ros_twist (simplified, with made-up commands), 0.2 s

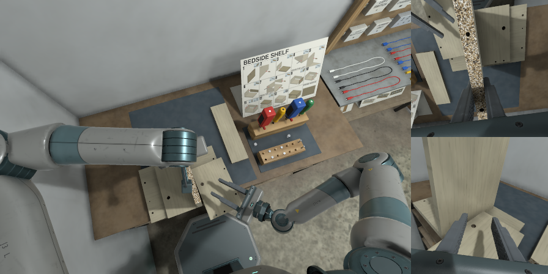R 356 -81 974, 70 61 -37, 65 -76 -2, 50. L 470 11 1161, 20 1 -98, -2 100 0, 18. Base. Camera 284 -2 1810, 33 -11 -94, -31 -95 0

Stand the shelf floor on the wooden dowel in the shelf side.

right_twist: {linear: {x: -0.002, y: 0.000, z: -0.001}, angular: {x: 0.00, y: 0.00, z: 0.00}}
right_gripper: {position: 0.050}
left_twist: {linear: {x: -0.004, y: -0.002, z: 0.005}, angular: {x: -0.03, y: -0.02, z: 0.01}}
left_gripper: {position: 0.050}
cmd_vel: {linear: {x: 0.000, y: 0.000}, angular: {z: 0.00}}
